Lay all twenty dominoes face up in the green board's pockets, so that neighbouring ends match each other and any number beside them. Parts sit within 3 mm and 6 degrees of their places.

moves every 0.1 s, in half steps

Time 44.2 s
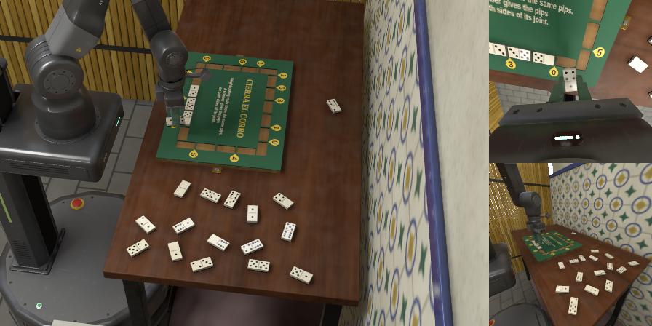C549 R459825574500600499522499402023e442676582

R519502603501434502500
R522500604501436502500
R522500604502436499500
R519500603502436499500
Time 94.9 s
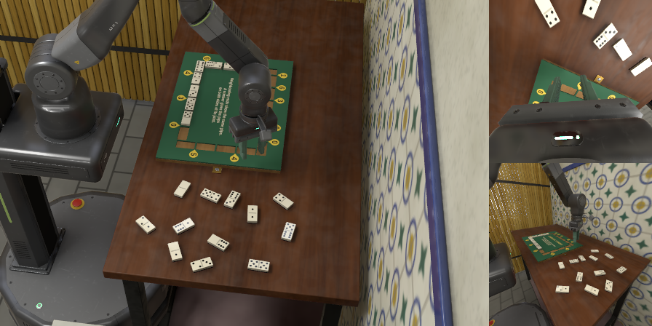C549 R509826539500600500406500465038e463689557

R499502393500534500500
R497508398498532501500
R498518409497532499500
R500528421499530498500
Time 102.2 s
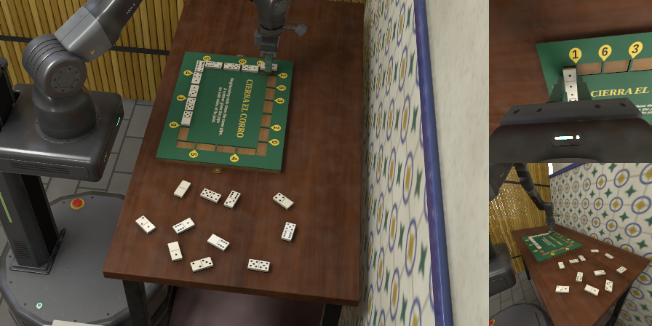C549 R524837639500600500486500401023e464711615

R499510498
R497510499
R497508499
R497504499
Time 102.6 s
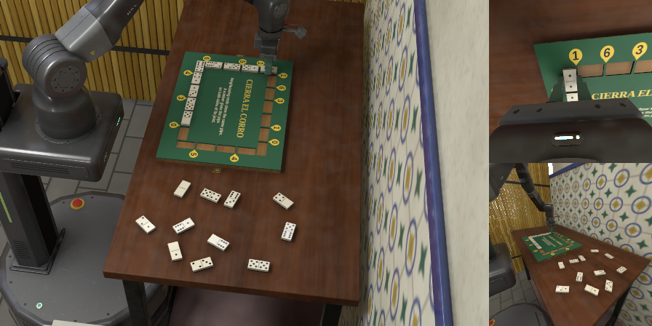C549 R524839639500600500486500401023e465712615

R499502498
hold
hold
R499498498500500500515
hold
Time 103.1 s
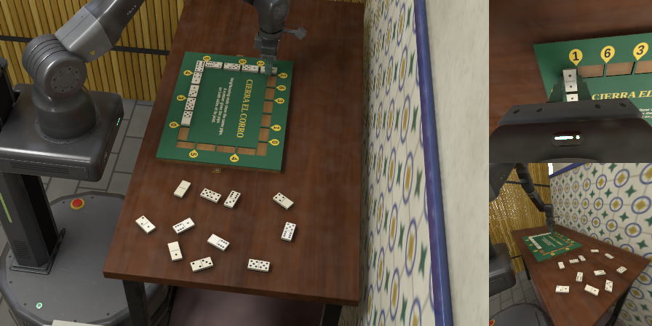C549 R524839639500600500486500401023e465713615

hold
hold
R497496499
R497484499
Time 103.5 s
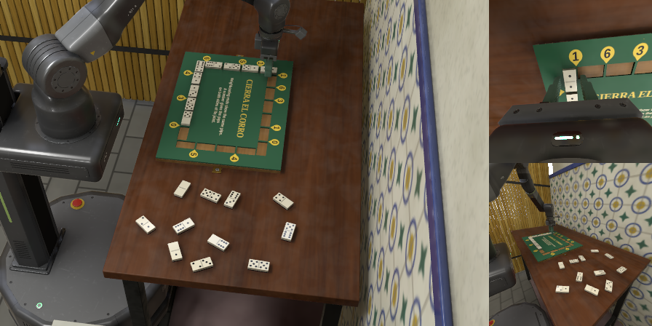C549 R524839638500600500486500401038e465713615

R495468496
R491452482500496500500
R485446463500494500500
R474454437500492500500
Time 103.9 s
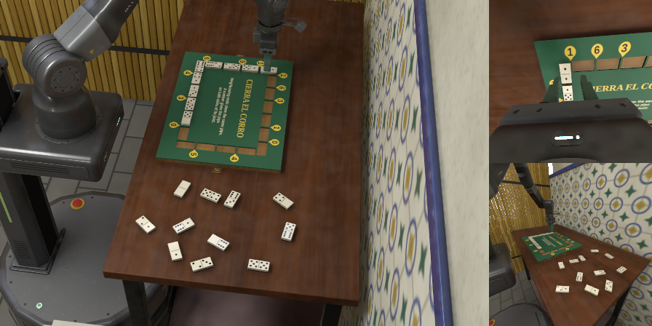C549 R522831635500600500489500401038e462705611

R465466414500490500500
R461480406500488500500
R461488403500486500500
R461494401500486500500
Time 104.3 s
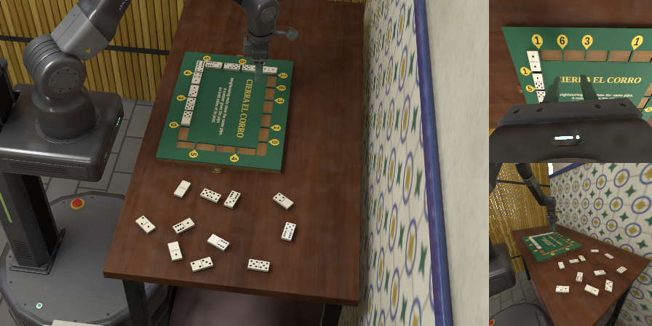C549 R514826615500600500498500400038e458695600

R461498401500486500500
R459498402500486500500
R460498404498488501500
R461498403497488499500
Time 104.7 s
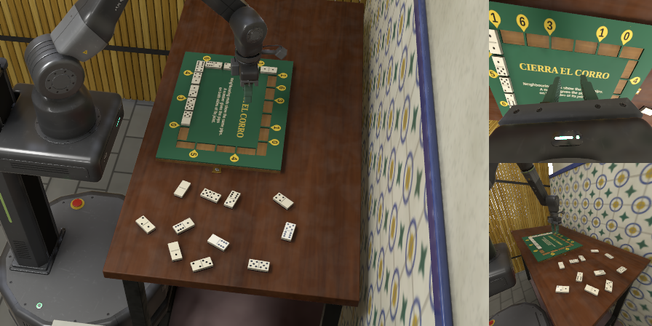C549 R506826594500600500508500400038e457688590

R461498401499486498500
R459498402500486500500
R459498402500486500500
R459500402498486501500
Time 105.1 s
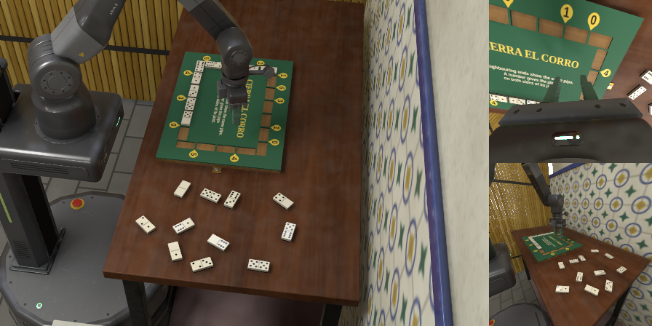C549 R497826572500600501519501402038e455684578

R460498404498488501500
R460498404500488500500
R461500401500486500500
R461500401498486501500
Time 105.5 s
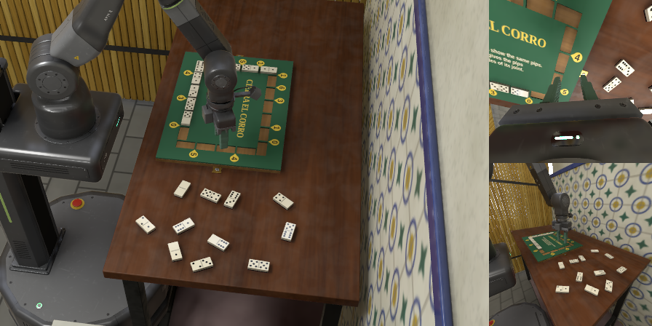C549 R488826551500600501529501404038e455682564

R461498403497486499500
R460498404497486499500
R460498404500486500500
R460500404500488500500
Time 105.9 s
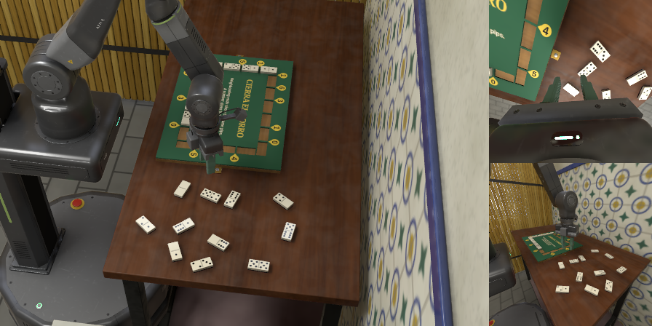C549 R479825529500600501539501408038e452681550

R461500403498488501500
R462506407498486501500
R463512411498486501500
R468524420498486501500
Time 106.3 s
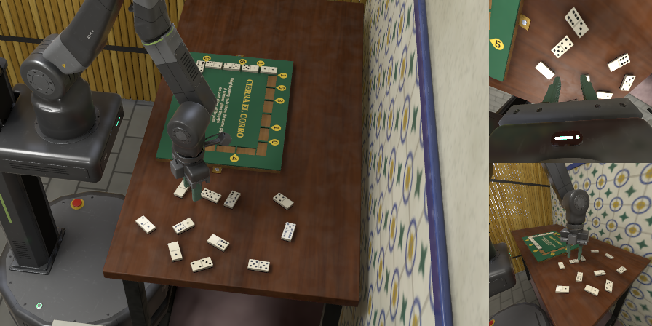C549 R471827509500600501548501412038e450682535

R474534432497488499500
R480542452497492499500
R487546471500494500500
R494542488
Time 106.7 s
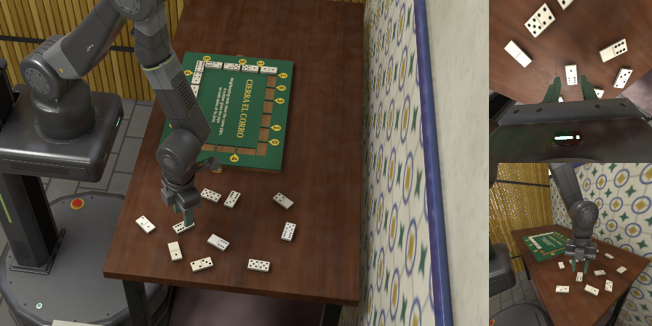C549 R467836497500600501554500416038e454689523

R498534496
R498524501
R499514503
R499506503
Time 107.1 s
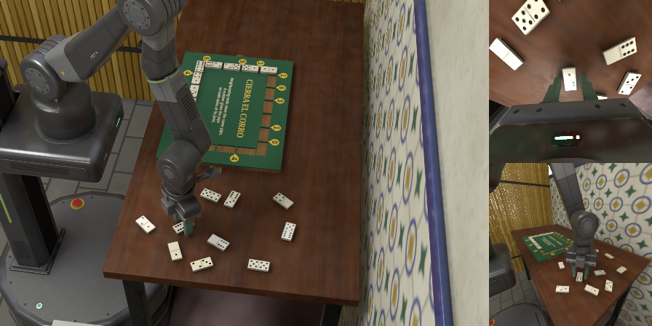C549 R466842497500600500554500416038e458694521

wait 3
R498498501
hold
R499498503
hold
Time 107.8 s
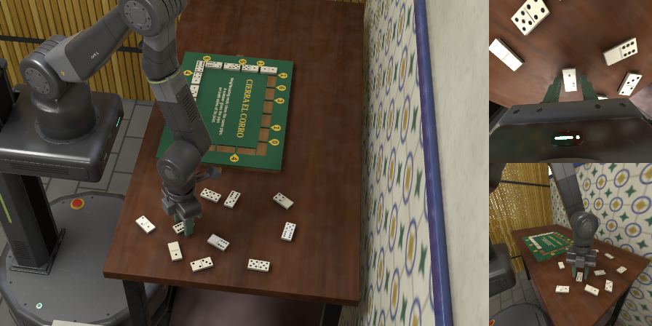C549 R467842497500600500554500416038e458694521

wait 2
R497500504500500500477
hold
R498498501
hold
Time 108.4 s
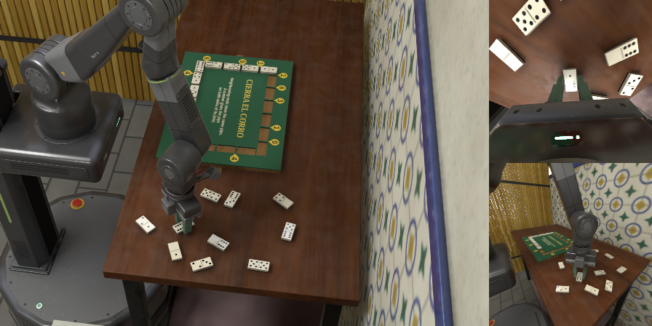C549 R466842497500600500554501416024e458695521

hold
hold
R498492501
R498478501
R502458508
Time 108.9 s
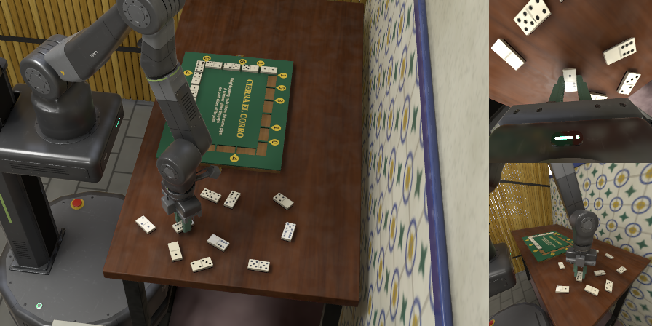C549 R466840497500600500554500416023e457693521

R506442521500496500500
R517440543500490500500
R528450569500486500500
R536464587500484500500
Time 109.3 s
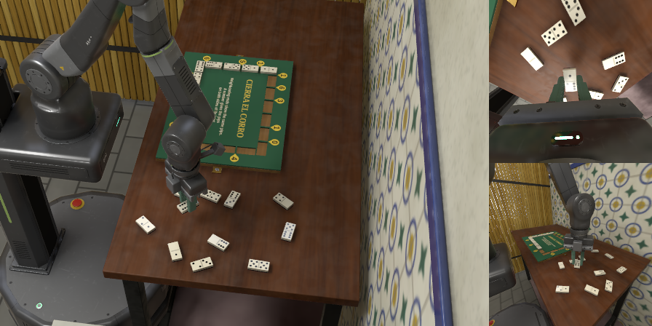C549 R470829506500600500559500420023e451683533

R539478594500484500500
R540488596500482500500
R542496595502482499500
R542498595502482499500
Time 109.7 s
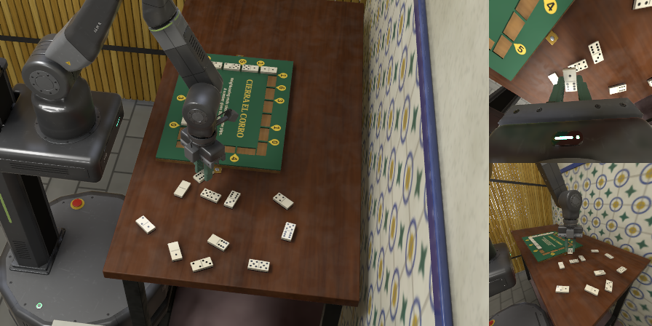C549 R480825527500600500570500428023e453681549

R541500598502482499500
R541500598502482499500
R542500595500482500500
R540498596500482500500
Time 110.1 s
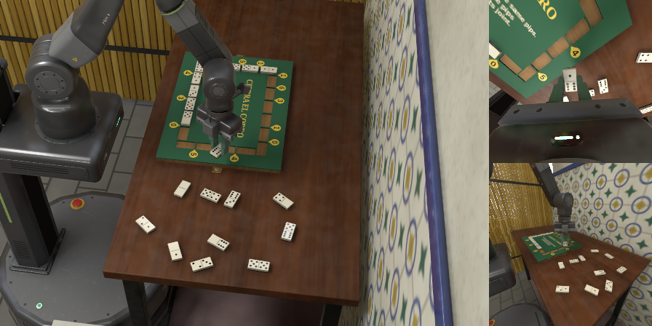C549 R489826548499600499579500438023e455682563

R540498596502482499500
R540500596502482499500
R542500595502482499500
R542498595502482499500
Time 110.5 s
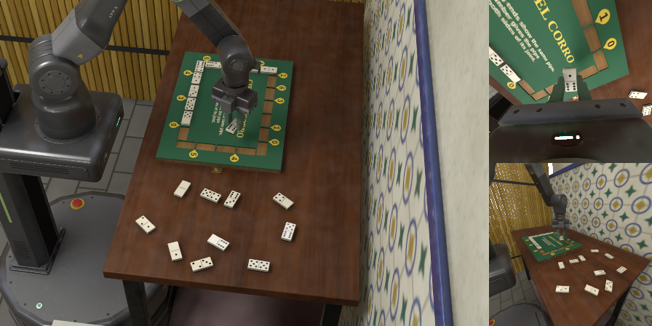C549 R499826569500600499587500450023e457685576

R541498594502484499500
R539500594500484500500
R540498596500482500500
R542498595502482499500
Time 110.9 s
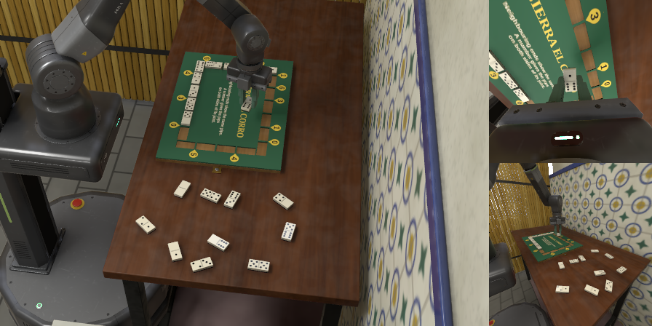C549 R509826591499600499592500462023e458689588

R541498594502482499500
R538500593502482499500
R537502589502482499500
R535504581502482499500
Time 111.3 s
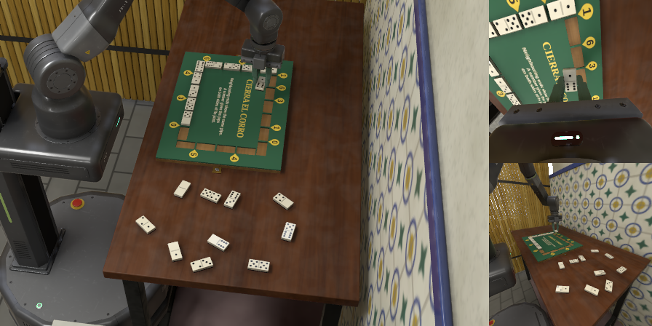C549 R518826611500600500597500475023e460696599

R533510573500484500500
R527518562500486500500
R520524548502490499500
R512528532502494499500
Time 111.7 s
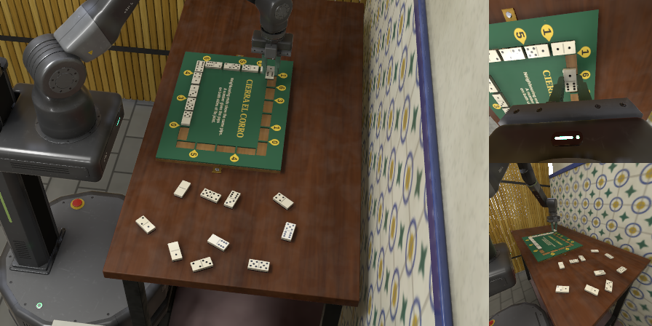C549 R524830625499600500599500485023e464704607

R506528517
R503524505
R500516500
R497508499
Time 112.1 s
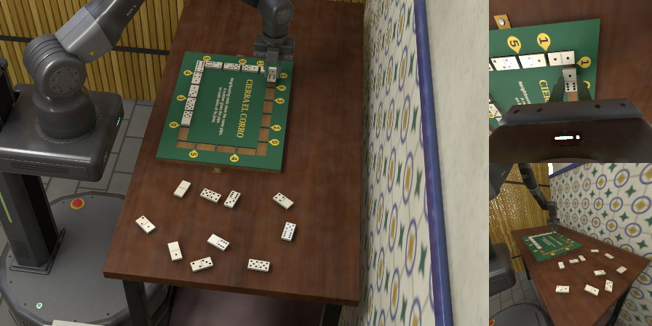C549 R526836628500600500599500486023e466708609

hold
hold
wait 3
R498498496
hold
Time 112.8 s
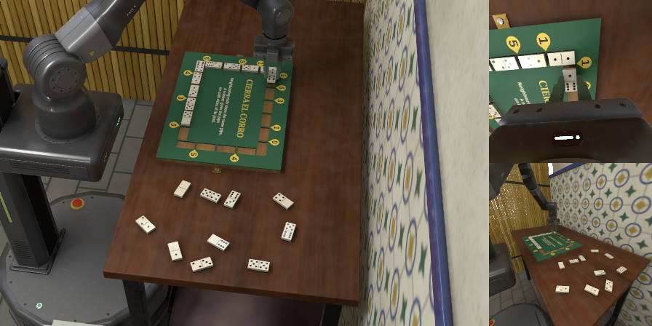C549 R526836628500600500599500486023e466709609

hold
hold
R497502499
R498508501
R498510501
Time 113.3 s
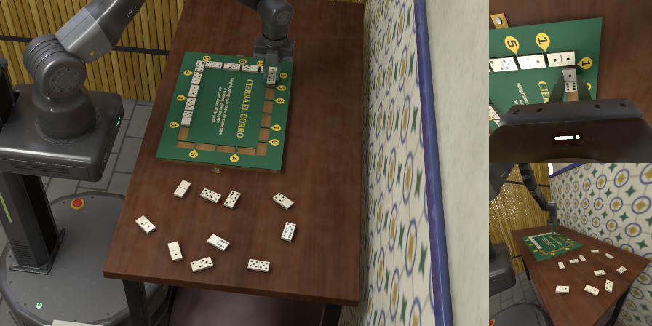C549 R526837628500600500599500486023e466709609

R497510499
R497508499
R499506498
R499502498
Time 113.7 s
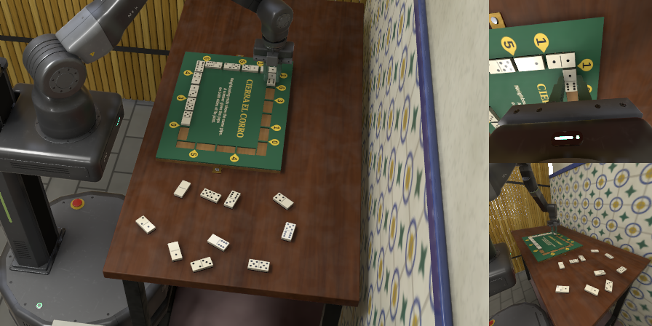C549 R526839628500600500599500486023e467711610

hold
hold
R497498499500500500510
R497498499500500500509
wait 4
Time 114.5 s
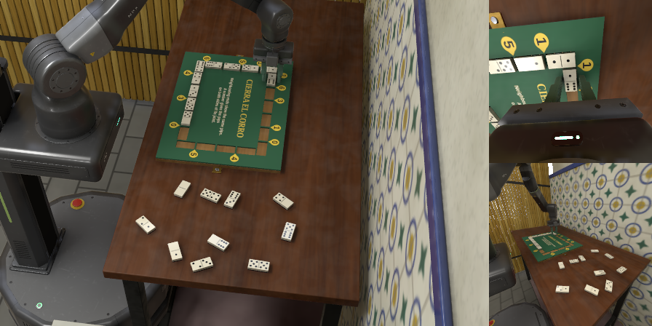C549 R525839628500600500599500486033e467711610

R499492498
R499478498
R496460488500502500500
R491446473
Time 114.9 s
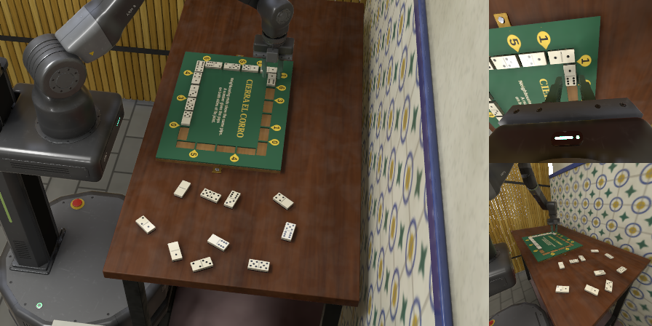C549 R525834626500600500599500486032e466708608

R484448447500504500500
R478460417500506500500
R473474399500508500500
R471484396500508500500
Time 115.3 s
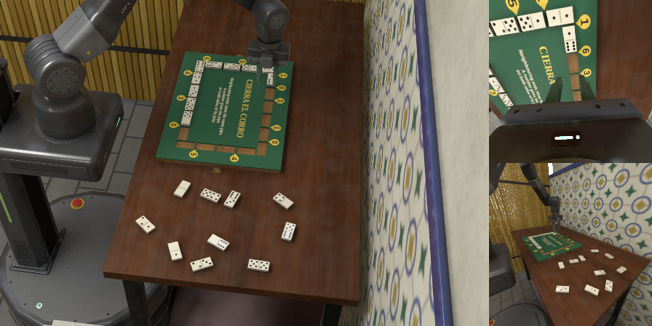C549 R520826608500600500598500481032e462697598

R471492396500508500500
R472496393499508498500
R472498393499508498500
R470498394500510500500
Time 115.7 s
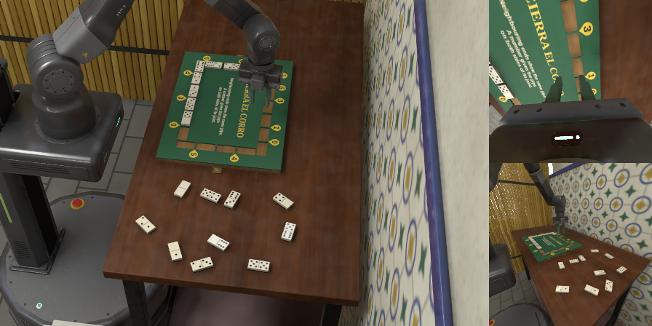C549 R514826585500600500597500475032e461691586

R470500394498510501500
R472498393498508501500
R470498394500508500500
R470498394500508500500
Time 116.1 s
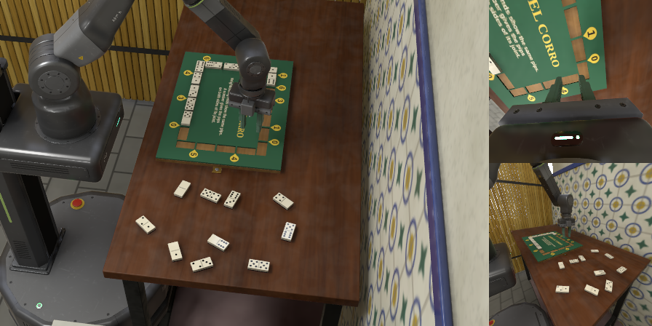C549 R508825562500600501595500468032e461688573

R470500394498508501500
R473500395498508501500
R472500397500508500500
R474500401499508498500
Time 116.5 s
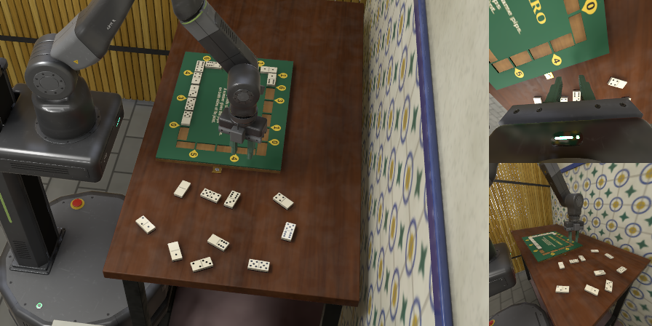C549 R502826539500600501593500462032e460686559

R475506407497508499500
R476514418498508501500
R481522431500508500500
R485528445
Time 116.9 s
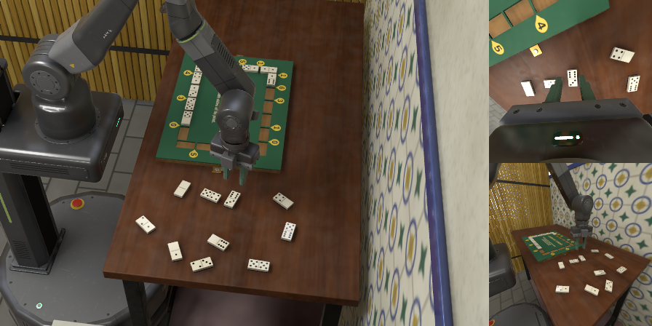C549 R497830522500600501590500457032e461688547

R488532463498502501500
R493532481
R496526493
R498518496
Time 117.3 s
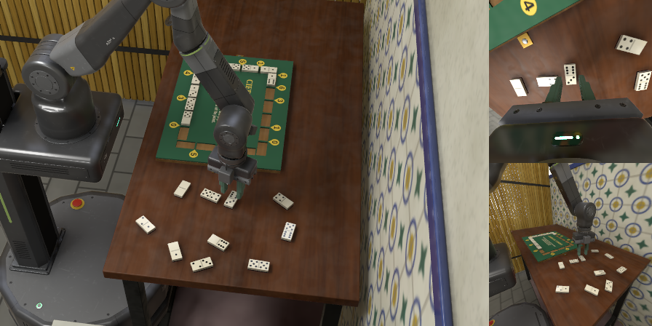C549 R496836518500600500590500457032e465693542

R500510500
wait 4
R498500501
hold
R497500504
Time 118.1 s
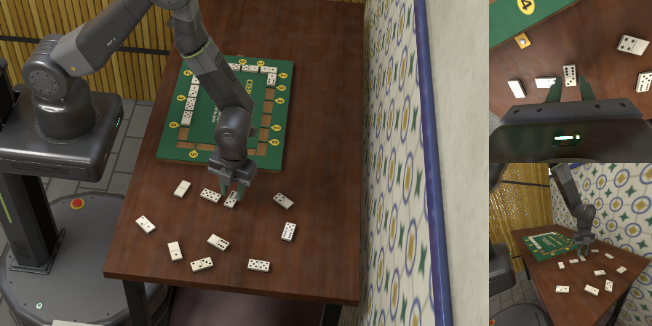C549 R496837518500600500590500457032e467694542

hold
hold
hold
R500506500
